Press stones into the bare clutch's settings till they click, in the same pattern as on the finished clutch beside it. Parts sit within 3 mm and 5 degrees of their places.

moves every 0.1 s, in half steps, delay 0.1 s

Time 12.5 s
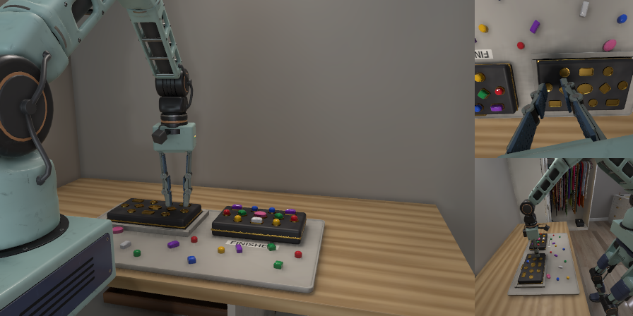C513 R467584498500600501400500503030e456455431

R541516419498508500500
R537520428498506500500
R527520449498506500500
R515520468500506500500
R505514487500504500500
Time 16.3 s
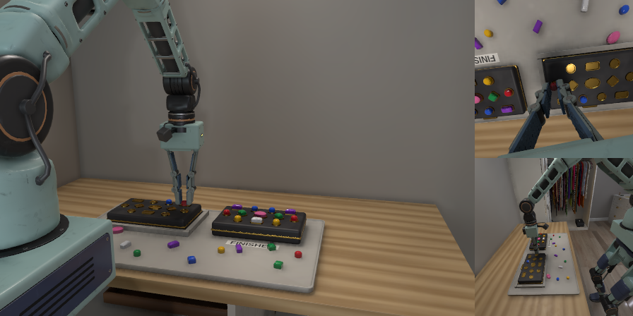C513 R469583504500600500401500511014e456460435

hold
hold
R500512500
R500522498
R500522498
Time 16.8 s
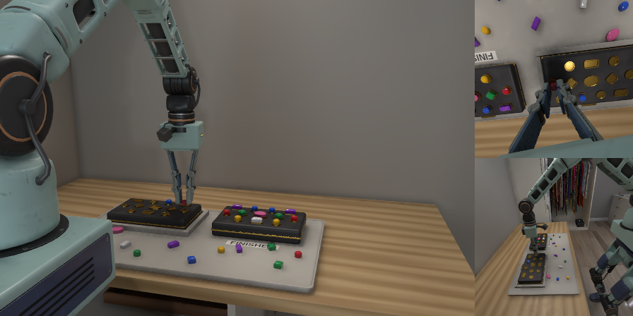C513 R469584504500600500401500511014e456461436

R500516500
R500516500
R500518500
R500526500
R500536500
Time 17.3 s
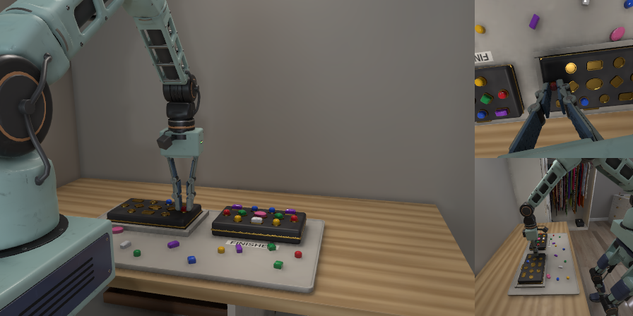C513 R469587504500600501401500511014e456462437

R500536500
hold
hold
hold
R500522500
R500512500
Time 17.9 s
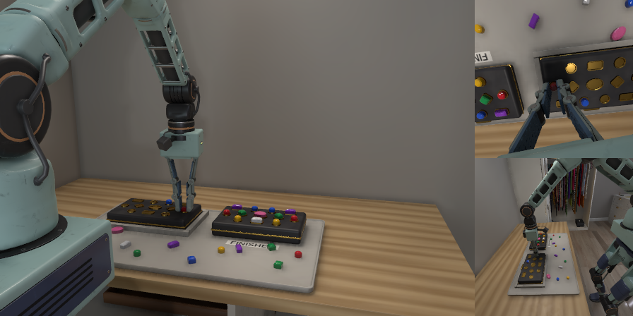C513 R469588504500600501401500511014e456463437

R500506500
R500500500
R500498500
hold
hold
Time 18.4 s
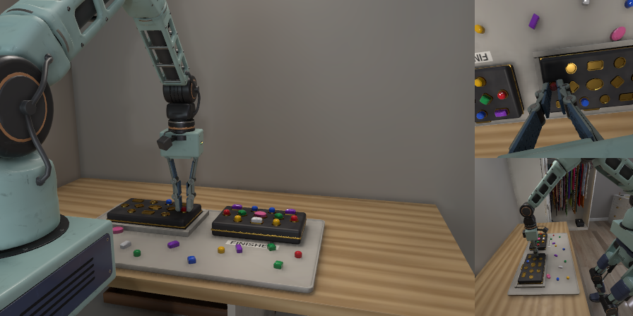C513 R469588504500600500401500511014e456462436

R500498500500500500510
hold
hold
hold
hold
hold
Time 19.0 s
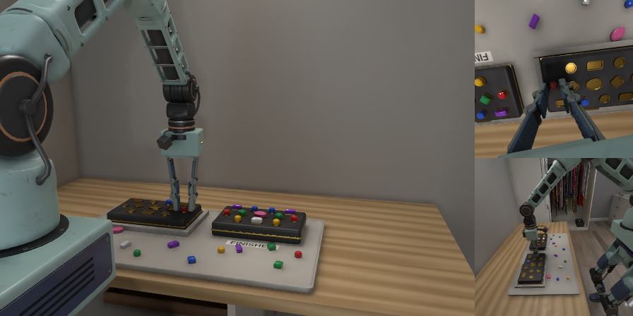C513 R469587504500600500401500511024e456462436

R497486497
R488474494500500500506
R461478482
R434496470
R420506463
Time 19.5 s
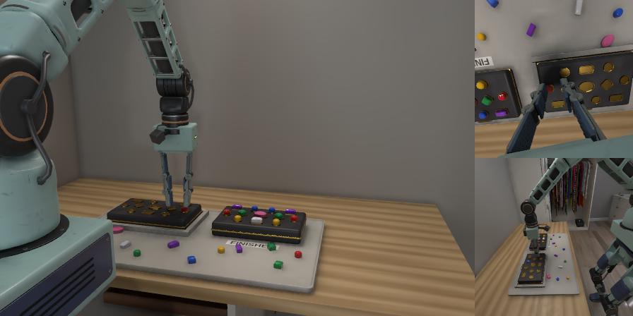C513 R461584500500600500401500511030e452456433

R417510460
R415512460
R415512460
R415512460
R417514460
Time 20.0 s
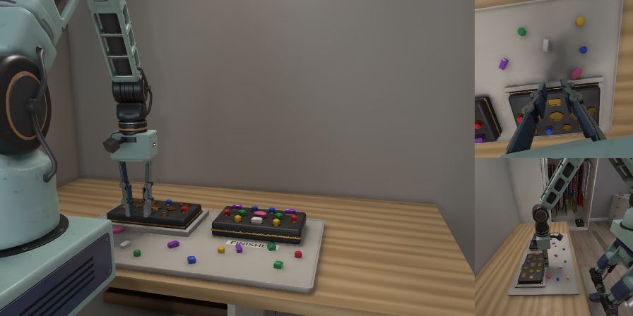C513 R438587489500600501401500511030e440451430

R422514465
R429512469
R447510475
R465508481
R484506491
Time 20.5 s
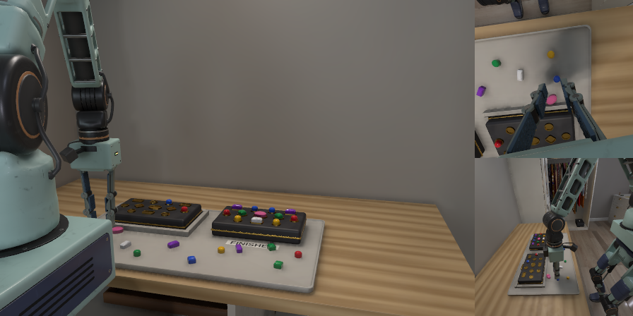C513 R422590481500600500401500511030e431449428

hold
hold
hold
R500510500
R498522500
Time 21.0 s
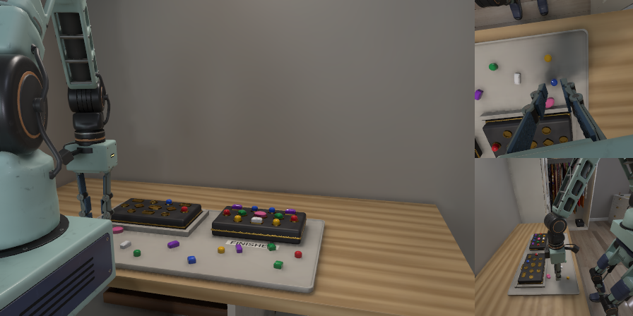C513 R422591480500600500401500511030e430450429

R500526500
R500524500
R500518500
R500510500
hold
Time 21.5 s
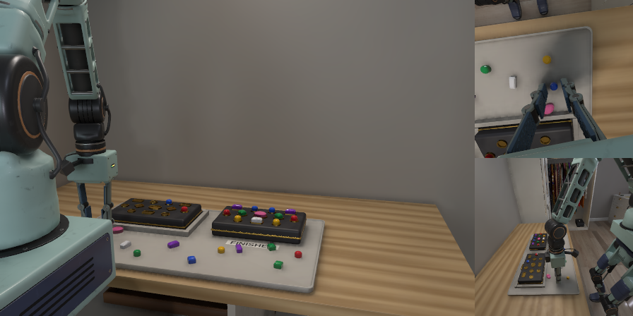C513 R422596481500600500401500511030e430453432

hold
R500500500500500500470
hold
hold
hold
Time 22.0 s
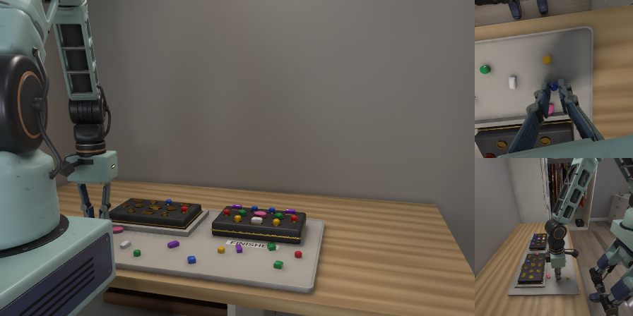C513 R422596480500600500401500511015e430453432

hold
hold
hold
hold
R501482504
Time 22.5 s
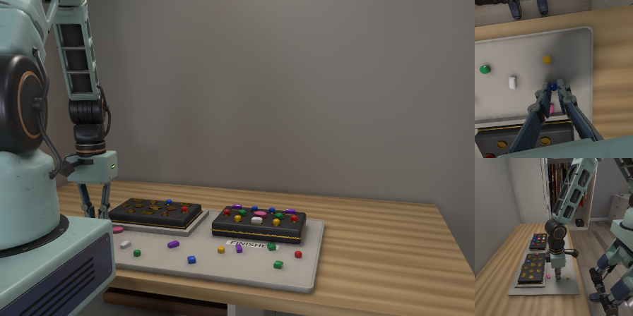C513 R422596480500600500401500511014e430453432

R507464511
R523458538
R542464564
R554472582
R557476587
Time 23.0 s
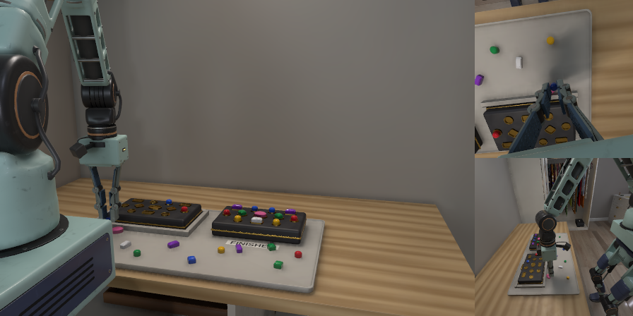C513 R429587493500600500401500511014e435453432

R557480587
R558482589
R555486586
R546490576
R535496555
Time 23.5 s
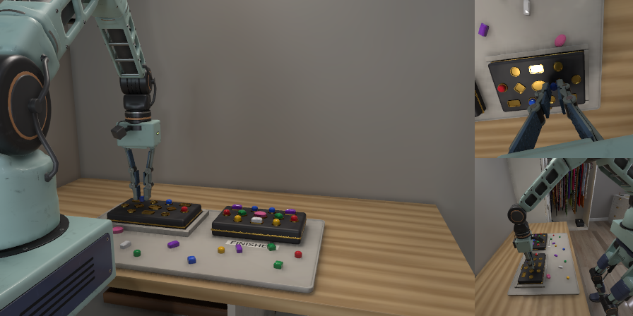C513 R443583516499600499401500511014e442466441

R523502536
R510502518
hold
hold
R500500500
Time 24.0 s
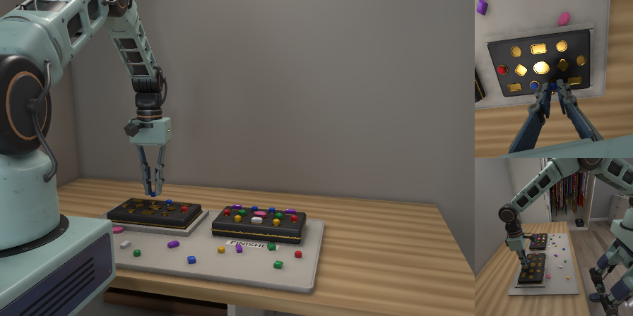C513 R446583521500600500401500511014e444470444

R500502500
R500512500
R500520500
R500520500
R500516500
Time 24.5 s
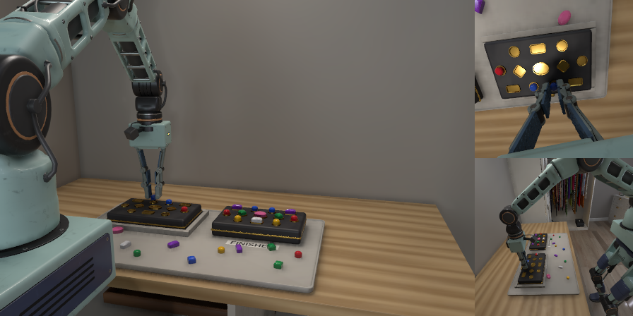C513 R446586521500600500401500511014e444472444

R500518500
R500520500
R500530500
R500538500
R500540500
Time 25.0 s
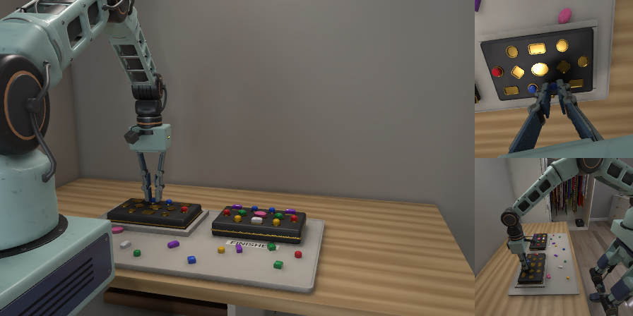C513 R446587521500600501401500511015e444473445

hold
R500538500
hold
R500534500
R500524500
R500512500
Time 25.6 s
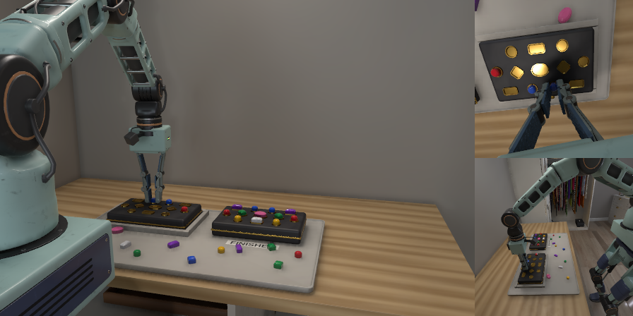C513 R446588521500600501401500511014e444473445

R500504500
R500498500
hold
hold
R500498500498500500510
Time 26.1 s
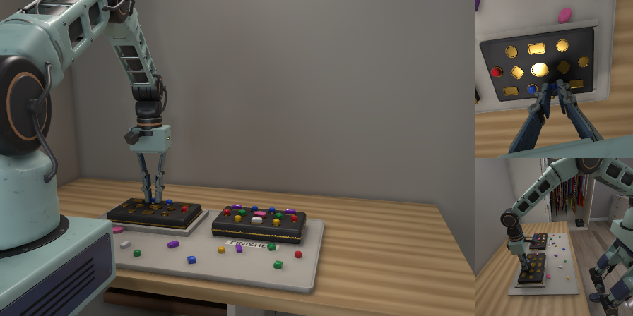C513 R446588521500600500401500511014e443473445

hold
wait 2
R500500500
hold
hold
R497486495
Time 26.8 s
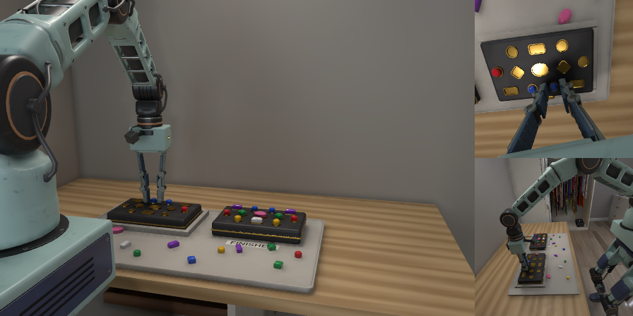C513 R446588521500600499401500511025e444473445

R492476483500500500505
R477484454
R463502427e490440465
R453510412
R452510406500500500500
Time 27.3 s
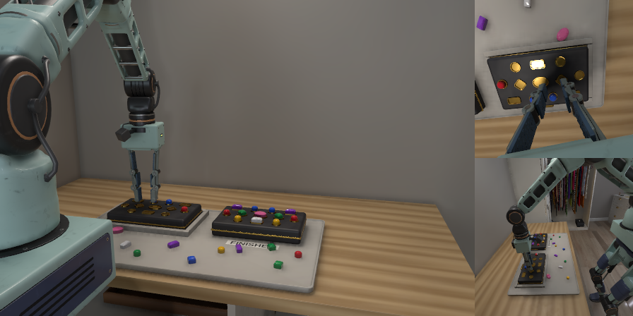C513 R440585509500600500401500511030e441460438

R452510406
R451510405
R451510405
R452510406
R455510412
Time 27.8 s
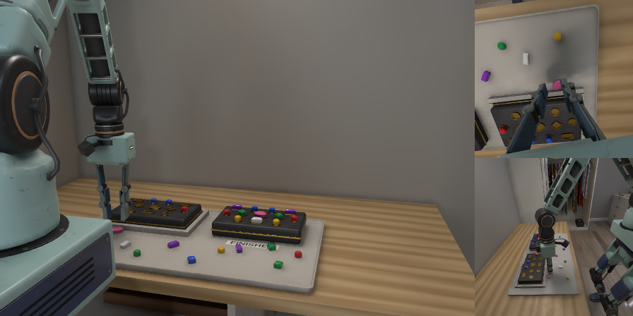C513 R428588483500600501401500511030e434448428

R459510421
R470508441
R481506461
R492504481
hold
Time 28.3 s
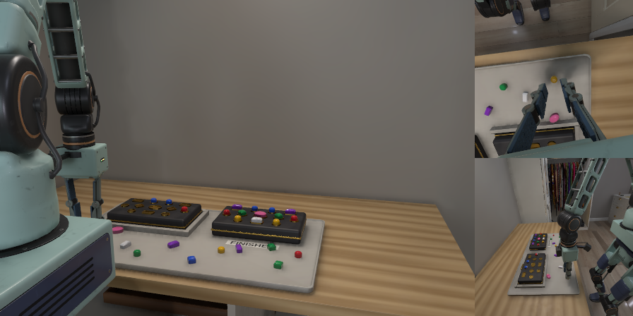C513 R420590467500600500401500511030e429444423

hold
R500500500
R500502500
R500510500
R500520498
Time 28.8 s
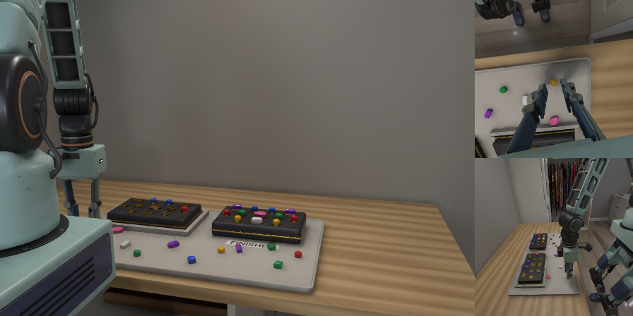C513 R420590467500600500401500511030e429444424

R500526498
R500526500
R500518502
R500510500
hold
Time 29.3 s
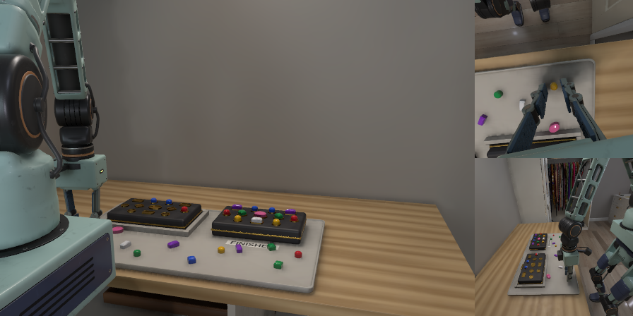C513 R420596467500600500401500511030e429448427

hold
R500500500500500500470
hold
hold
hold
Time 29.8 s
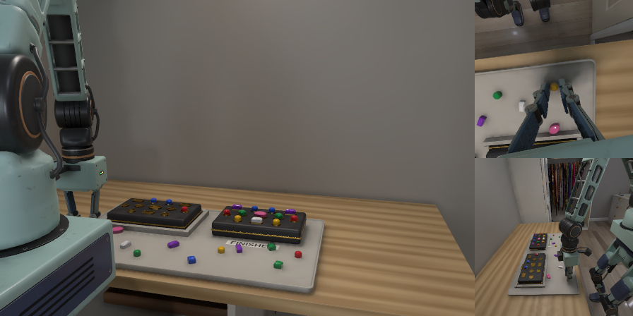C513 R420596467500600500401500511015e429448427

hold
hold
hold
hold
R501486504
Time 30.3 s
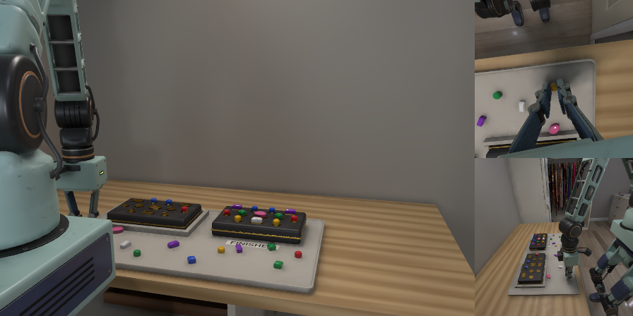C513 R420596467500600500401500511014e429448427

R505472511
R516470535
R528476561
R536478578
R537478582
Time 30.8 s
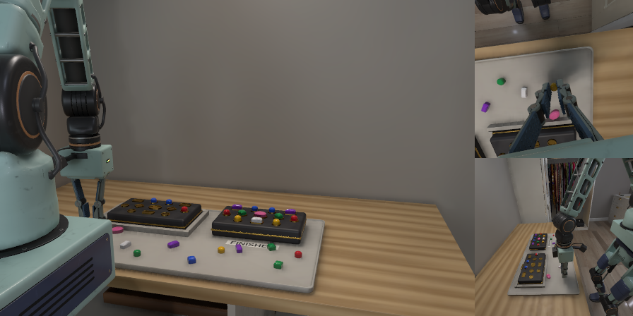C513 R424590476500600499401500511014e433448428

R535478580
R535480580
R534480576
R532482567
R524488550
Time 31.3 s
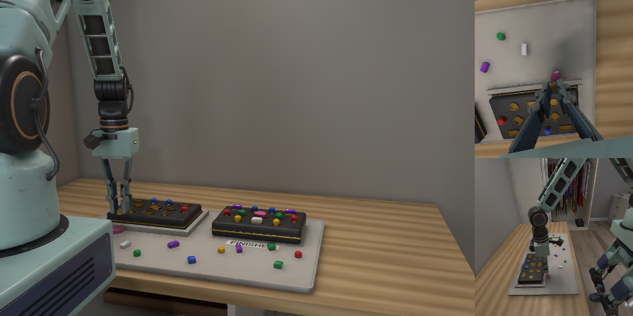C513 R433584498500600499401500511014e438455434

R514494534
R506498517
hold
hold
hold
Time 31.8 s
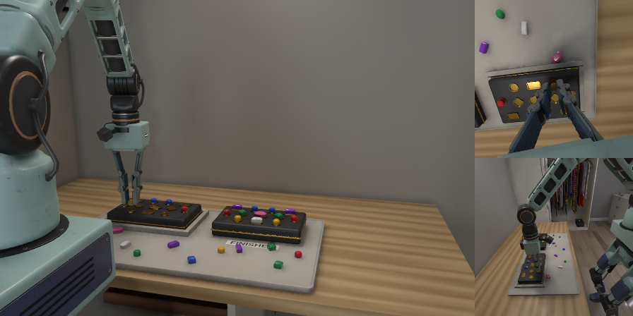C513 R436583504500600500401500511014e439457436

R500510500
R500520500
R498522500
R498518500
R500516500
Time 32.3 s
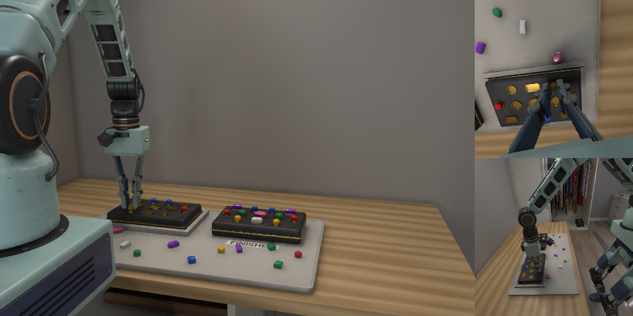C513 R435587504500600500401500511014e439459437

R500518500
R500526500
R500534500
R500536500
hold
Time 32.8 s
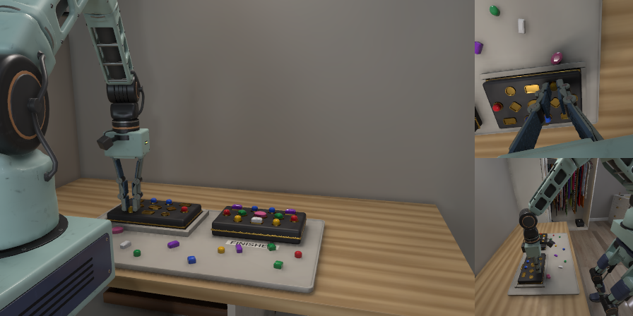C513 R435588504500600501401500511014e439460438

hold
hold
R500522500
R500512500
R500504500
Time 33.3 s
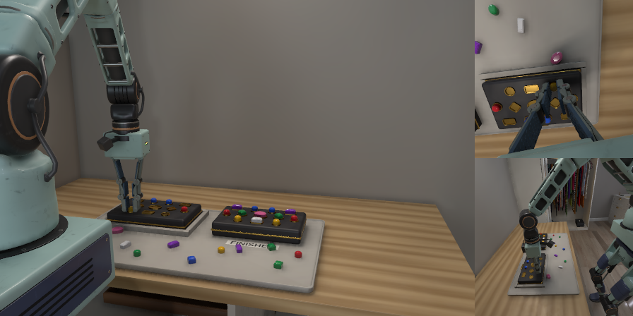C513 R435588504500600500401500511014e439460438

R500500500
R500498500
hold
hold
R500498500500500500510
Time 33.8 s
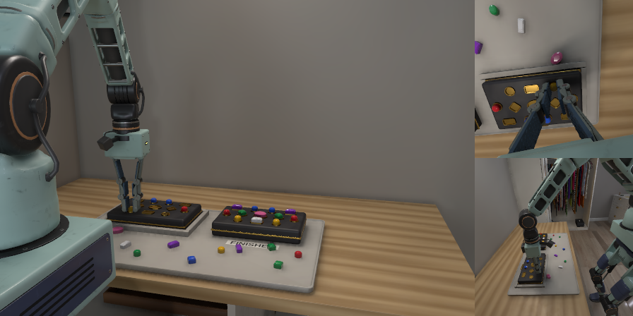C513 R435588504500600500401500511014e439460437

hold
hold
hold
hold
hold
R501484496
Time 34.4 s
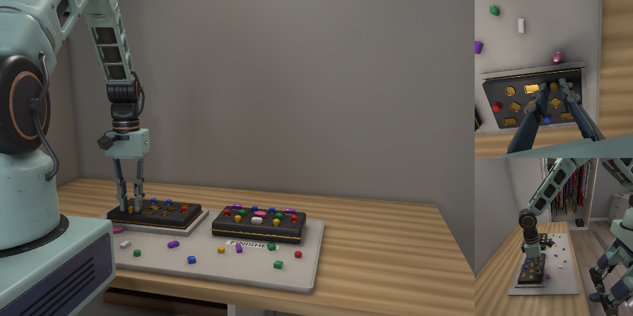C513 R435588504500600500401500511024e439460437

R501472485500502500503
R504480456500510500503
R509500424500520500500
R510510409500524500500
R511514405500524500500
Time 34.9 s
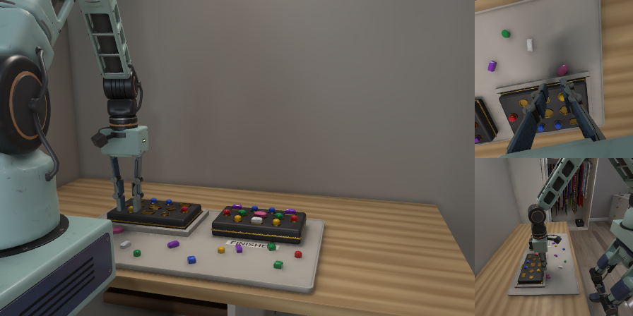C513 R437585490500600501403500523027e439450430

R510518411498524500500
R510520420498524500500
R507518443498524500500
R504516464498522500500
R500510484498514500500
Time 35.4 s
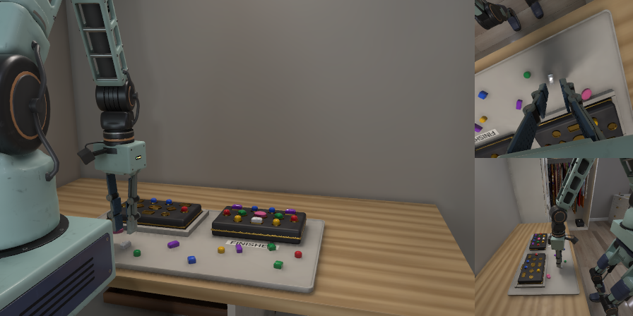C513 R440589472500600500410499544027e438445424

hold
hold
hold
R500512500
R500522500
R500528500
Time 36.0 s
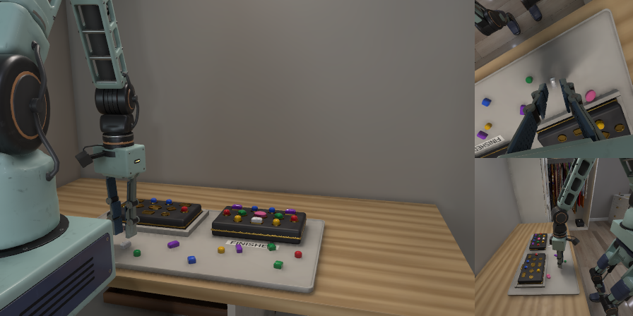C513 R440591471500600500411500546027e438446426

R500524502
R500518500
R500510502
R500504500
hold
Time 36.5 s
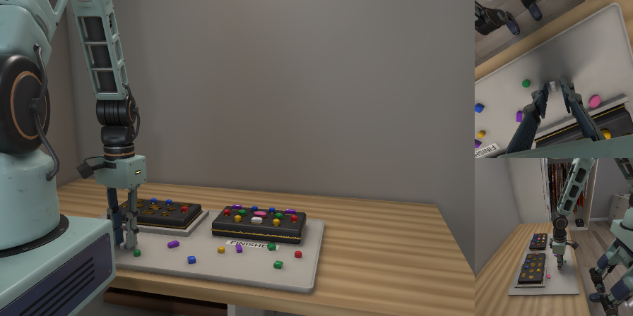C513 R440596471500600500411500546027e438449429

R500500500500500500473
R500500500
hold
hold
hold
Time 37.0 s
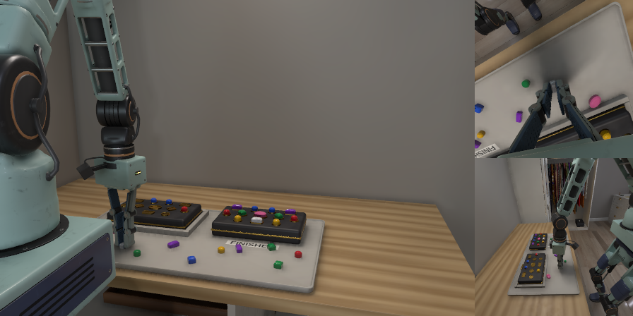C513 R440596471500600500411500546012e438449429

hold
hold
hold
R500486500
R501474504500504500500
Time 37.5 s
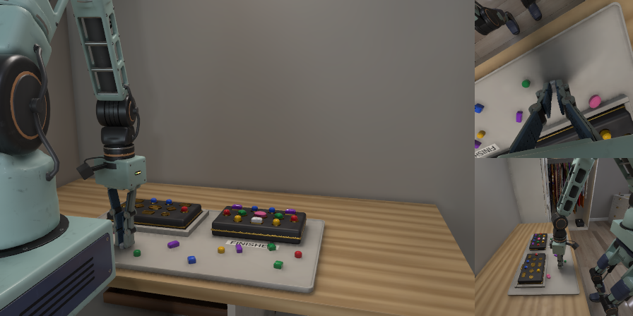C513 R440596471500600500411500546011e438448428

R508470525500522500500
R514476550500546500500
R515478564500566500500
R515478566500580498500
R516476568500586498500
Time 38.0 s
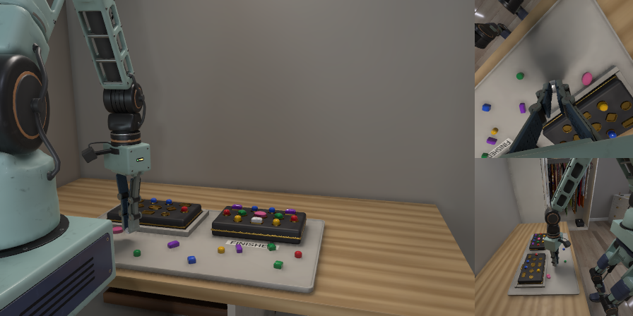C513 R442589482500600500435500576011e434450429

R516478568502586500500
R516480562502586500500
R515482554502582500500
R510488543502570500500
R507494529500552500500
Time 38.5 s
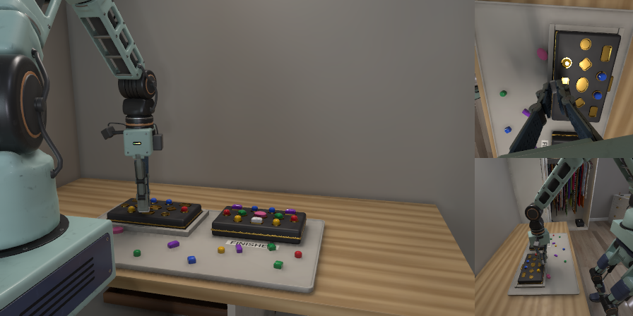C513 R446583498500600500507500600011e428456435

R503496514500528500500
hold
hold
hold
hold
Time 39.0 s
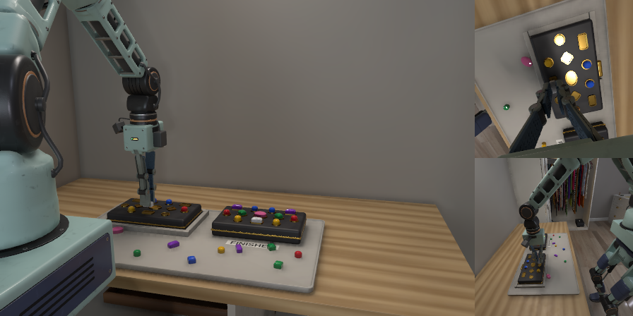C513 R447583501500600500525500597011e427458435

R499512502
R499522502
R500522502
R500516500
R500516500
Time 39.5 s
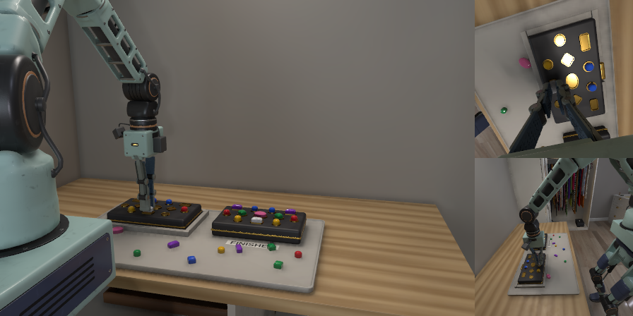C513 R447587501500600500525500597011e427460437

R500518500
R500526500
R500534500
R500534500
hold
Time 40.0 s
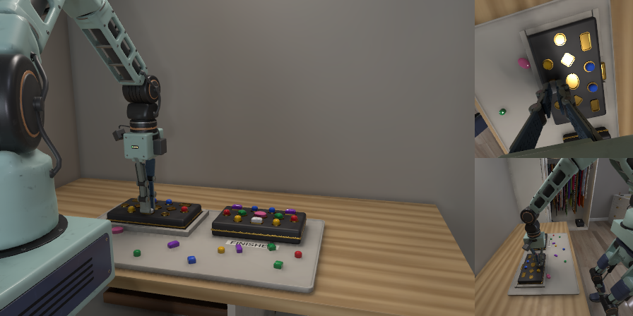C513 R447587501500600500525500597011e427461438

hold
R500524500
R500512500
R500504500
R500500500
R500498500
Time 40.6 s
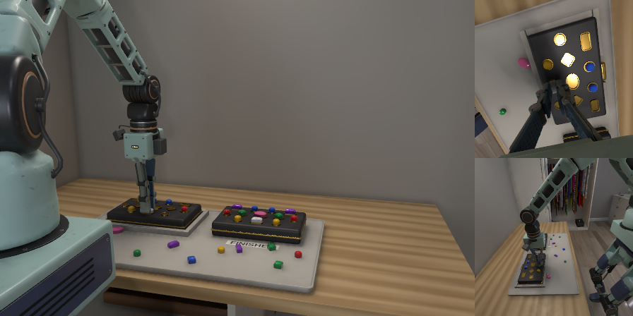C513 R447587501500600500525500597011e427460437

hold
hold
R500498500500500500510
R500498500500500500509
hold
hold
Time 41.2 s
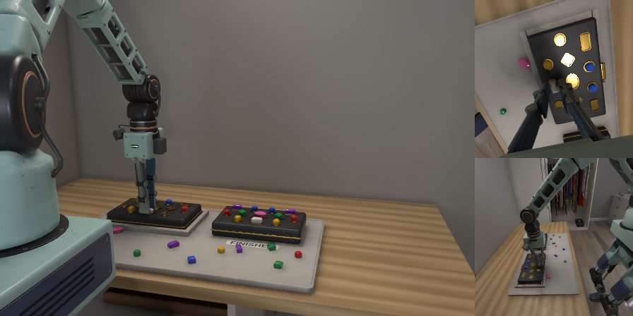C513 R447587501500600500525500597020e427460437

hold
hold
R505486497
R514474489500500500510
R538480469
R562496449
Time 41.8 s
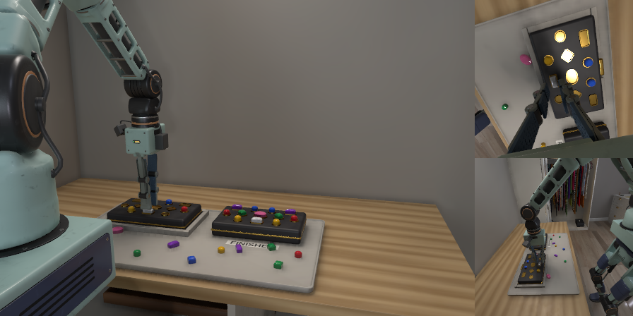C513 R450583498500600500525500597031e429456435

R578508437
R581510434
R581512434
R581512434
R583514434
